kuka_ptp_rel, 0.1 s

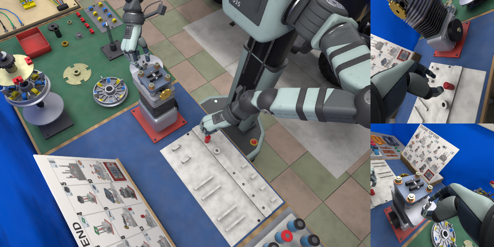R joints 136 32 35 119 13 -1 -20, 473 -64 246, -18 36 -91, 93 37 -3, 14, tips 13 21 104, 13 58 106, 6 37 62, -8 33 55. L joints 111 61 37 135 21 33 -71, 388 189 91, 0 0 -100, -87 49 0, 16, tips 13 -20 104, 13 -59 106, 5 -37 63, -8 -34 55. Torso joints 825. Base. Camera 723 452 880, -31 -37 -88, -80 59 4

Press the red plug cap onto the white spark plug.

R: PTP_REL {A1 -1.48, A2 1.00, A3 -0.25, A4 -0.83, A5 -1.97, A6 -1.51, A7 -2.16}
R: GRIP(14.2)
L: PTP_REL {A1 0.01, A2 0.06, A3 -0.02, A4 0.02, A5 -0.02, A6 0.00, A7 -0.06}
L: GRIP(15.5)
